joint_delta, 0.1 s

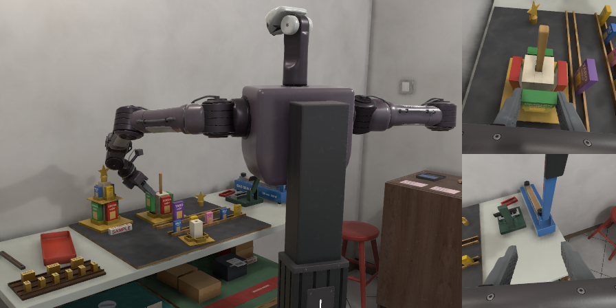R joints 109 95 -116 134 -32 -27 -77, 513 -287 288, 80 14 -58, 17 -98 0, 59. L joints 83 54 -109 54 -38 47 -138, 623 365 129, 29 -62 -73, -91 -41 0, 45. Torso joints 786. Base. Camera -1244 564 653, 94 -27 -19, -27 -96 1

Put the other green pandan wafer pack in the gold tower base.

R500501500501500500500500 L492481503484506499507499 B500500500
